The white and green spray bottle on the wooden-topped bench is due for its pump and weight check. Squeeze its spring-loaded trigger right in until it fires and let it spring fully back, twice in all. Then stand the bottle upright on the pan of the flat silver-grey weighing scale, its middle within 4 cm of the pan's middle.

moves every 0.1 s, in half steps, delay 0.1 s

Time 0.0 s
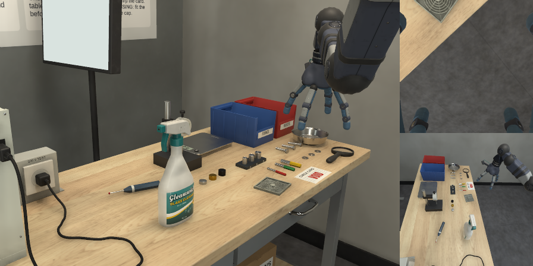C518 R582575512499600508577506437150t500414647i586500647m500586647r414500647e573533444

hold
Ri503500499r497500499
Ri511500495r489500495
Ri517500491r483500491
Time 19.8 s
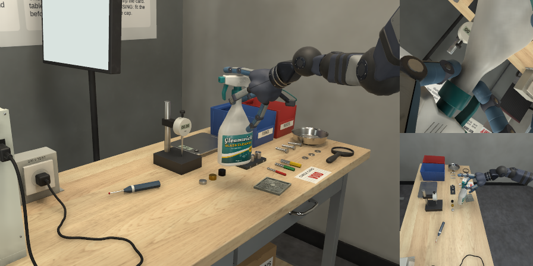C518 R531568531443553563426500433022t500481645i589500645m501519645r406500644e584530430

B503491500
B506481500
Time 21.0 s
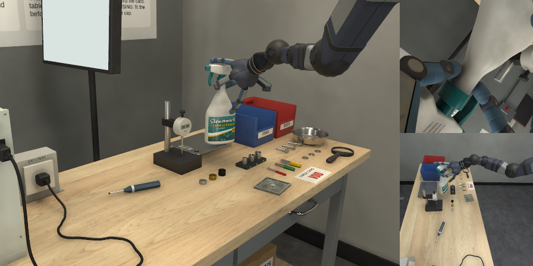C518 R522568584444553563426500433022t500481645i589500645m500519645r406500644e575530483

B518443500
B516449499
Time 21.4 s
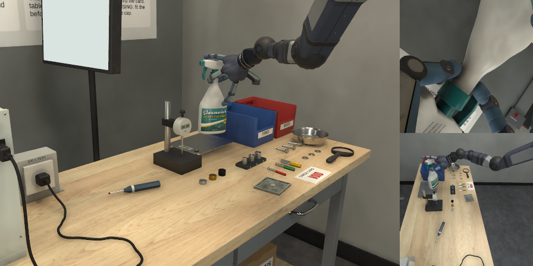C518 R518568609444553563426500433022t500481645i589500645m500519645r406500644e571530508

B509473500
B505484500
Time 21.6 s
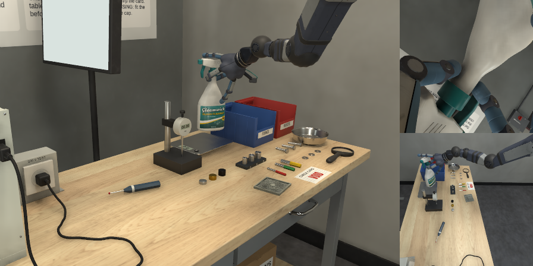C518 R517568618444553563426500433022t500481645i589500645m500519645r406500644e570530517

B502494500
Rt501523486m497469481
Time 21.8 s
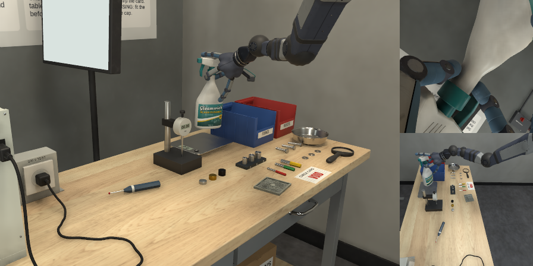C518 R516568622444553563426500433022t500481645i589500645m500519645r406500644e569530521

hold
hold
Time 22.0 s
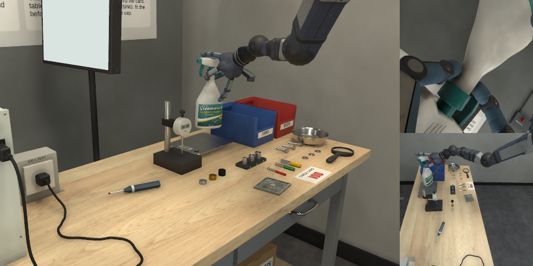C518 R516568622444553563426500433022t500481645i589500645m500519645r406500644e569530521

hold
R498496501500504500500
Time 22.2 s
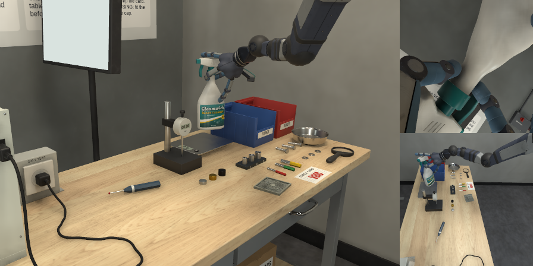C518 R516568622444553563426500433022t500481645i589500645m500519645r406500644e569530521

R496496502500508500500
R492498502500512500500
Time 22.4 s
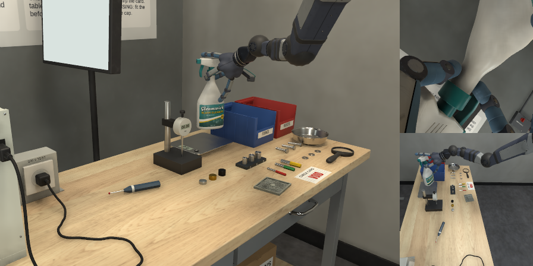C518 R516568622444553564425500434022t500481645i589500645m500519645r406500644e568530521

R492496506501516502500
R488502506501520502500
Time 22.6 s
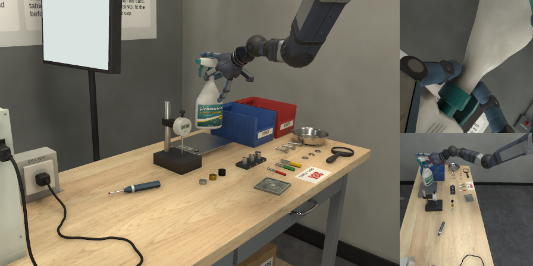C518 R515568622447554566422500437022t500481645i589500645m500519645r406500644e567531519

R488508506503522501500t501523486m496468479
R485518505502524499500
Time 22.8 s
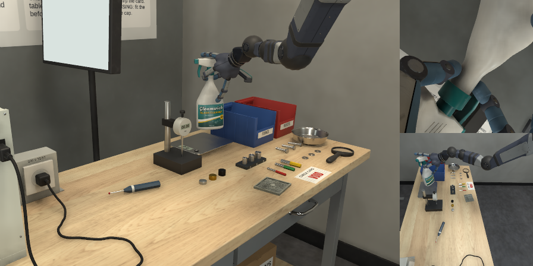C518 R515569623452553569418500443022t500481645i589500645m500519645r406500644e565533517

R487528505500526500500
R487534505501522502500
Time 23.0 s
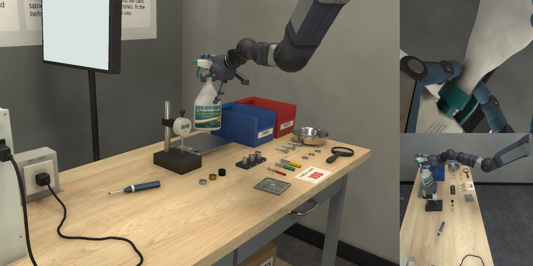C518 R513571624458553573413500450022t500481645i589500645m500519645r406500644e561534515

R491538505502518499500
R494536505502514499500
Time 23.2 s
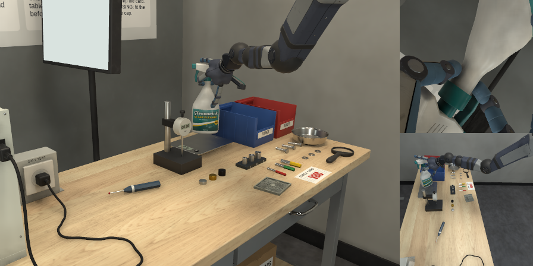C518 R512575624464553577410499457022t500481645i589500645m500519645r406500644e558534514

R495532503500510500500
R498524501500506500500
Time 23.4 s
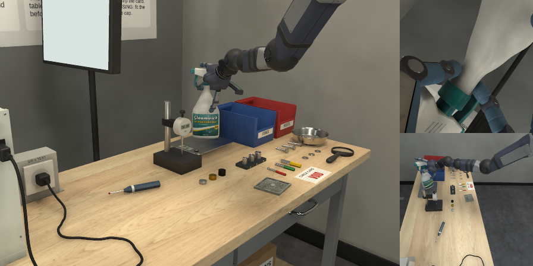C518 R511579625468553579407500462022t500481645i589500645m500520645r406500644e555533514

R498514501
R498506501
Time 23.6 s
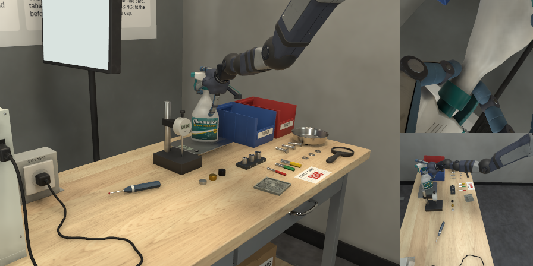C518 R511583625470553579407500464022t500481645i589500645m500519645r406500644e554532515

hold
hold
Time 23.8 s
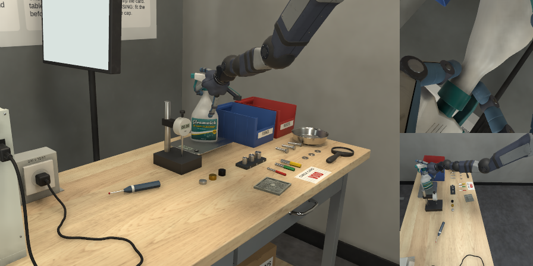C518 R511583625470553580406500465022t500481645i589500645m500520645r406500644e553532515

R500500500
hold
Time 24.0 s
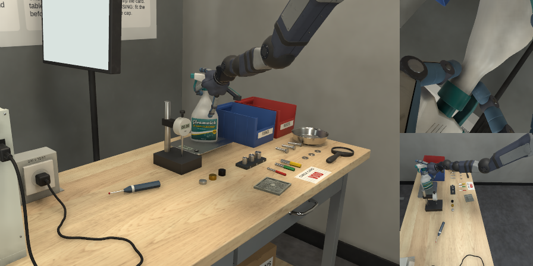C518 R511583625470553579406500465022t500481645i589500645m500520645r406500644e553532515

hold
R500502500t500517490m498475485
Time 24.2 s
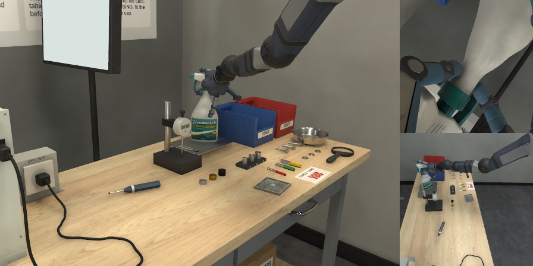C518 R511584625470553579406500465022t500481645i589500645m499520645r406500644e553531516

R500504500t500506497m499491496
R500504500497500499500t500499500m501500500
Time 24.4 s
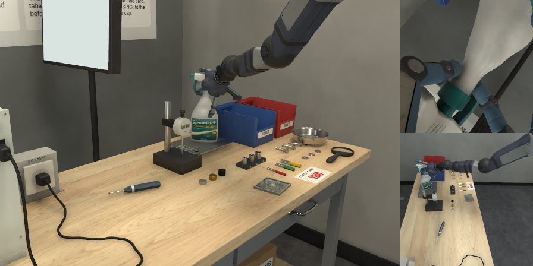C518 R511584625470553579406500465022t500481645i589500645m499520645r406500644e553531516

Rm500501500
hold
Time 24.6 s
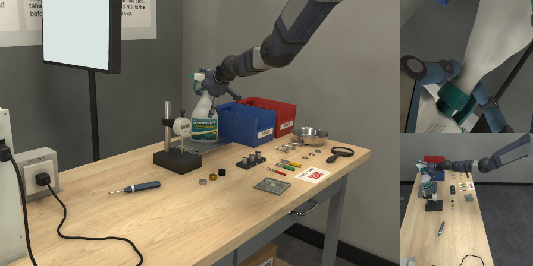C518 R511584626470553579406500465025t500480645i589500645m499521646r406500644e553531516

Rt500500499m500500499
R499502498497500499500t500497500m500502500
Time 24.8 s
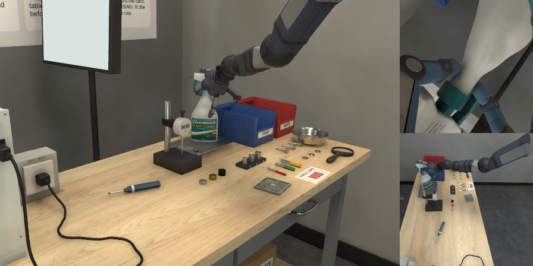C518 R511584625470554579406500465026t500479645i589500645m499522646r406500644e553531516

Rt500492500i508500496m500507500r493500496
Rt500488501i514500492m501511501r488500493
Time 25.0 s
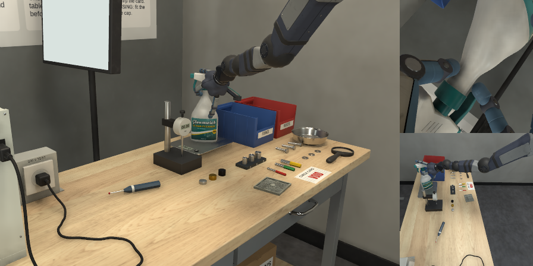C518 R511584625470554578406500465027t500479645i589500645m499521645r406500644e553531516

R501500497t500487501i514500492m501514501r488500492
R507498483t500487501i513500492m501514501r490500493
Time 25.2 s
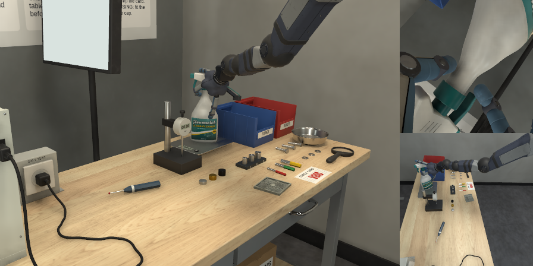C518 R511584625470555578406500465038t500472645i595500642m499526646r401500641e553531516

R515498463i510500493r492500494
R523496444i508500494m500506500r491500493
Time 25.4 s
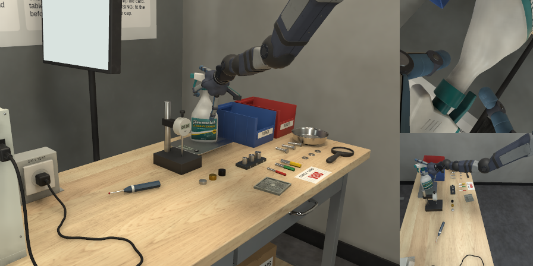C518 R511584624470555578406500465055t500464646i603500637m500535646r395500637e554533514

R526490433i507500495
R530482422
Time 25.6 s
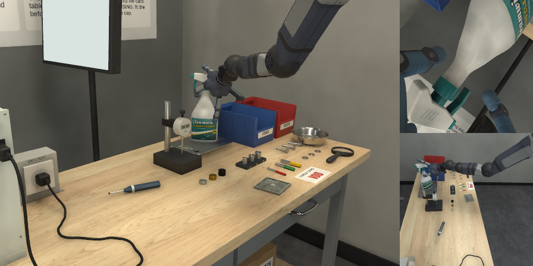C518 R514584618471555578406500465064t500460646i609500634m500539647r390500633e556538508

R533474414500500500500i504500497r498500498
R534466411
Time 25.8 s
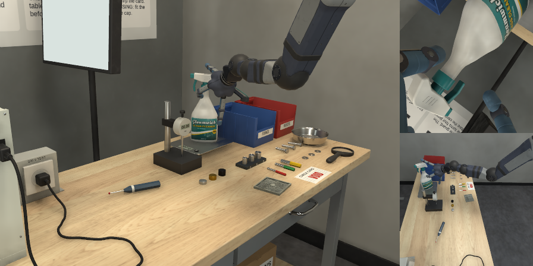C518 R517582610471555578406500465065t500460646i613500630m500540647r387500631e560544499

R531464419
R519476450r498500498
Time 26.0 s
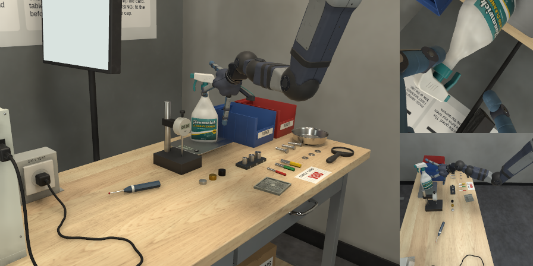C518 R520578600471555578406500465065t500460646i614500630m500541647r387500631e564548489

Rr497500497
hold
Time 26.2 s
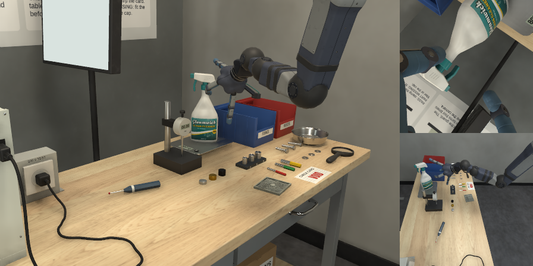C518 R523575593471555578406500465065t500460646i615500629m500541647r388500631e566550483

hold
R500500500
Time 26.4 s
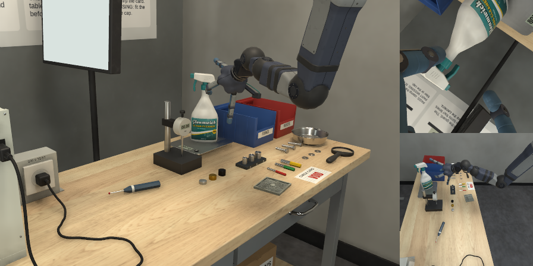C518 R523575594471555578406500465065t500460646i615500629m500541647r388500631e566550483

hold
R502500499
R501500497
hold
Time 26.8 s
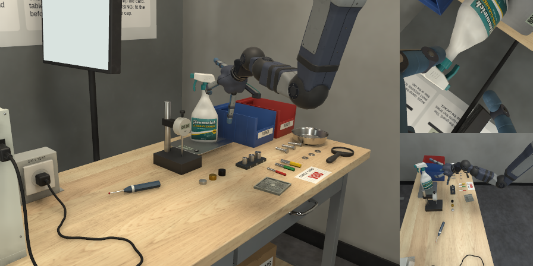C518 R523575594471555578406500465065t500460646i615500629m500541647r388500631e566550483

hold
hold
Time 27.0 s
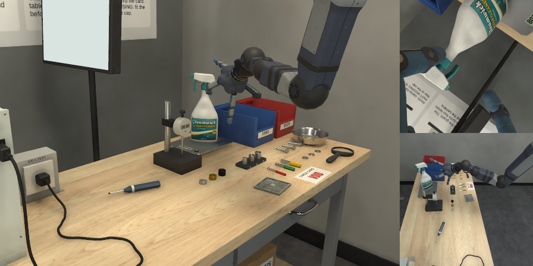C518 R523575593471555578406500465065t500460646i615500629m500541647r388500631e566550483

hold
hold
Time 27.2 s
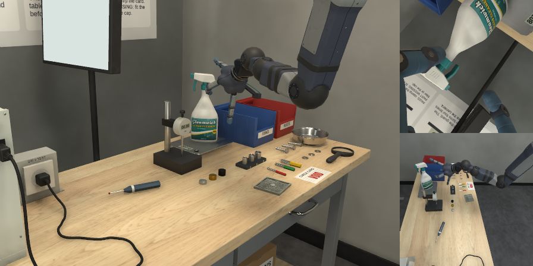C518 R523575593471555578406500465065t500460646i615500629m500541647r388500631e566550483

hold
hold
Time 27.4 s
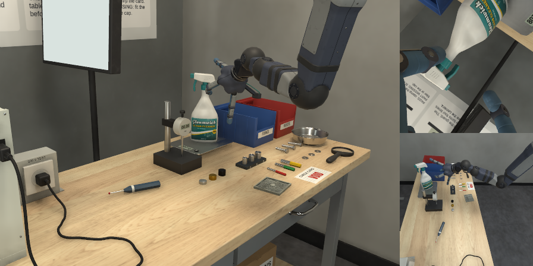C518 R523575593471555578406500465065t500460646i615500629m500541647r388500631e566550483

hold
hold
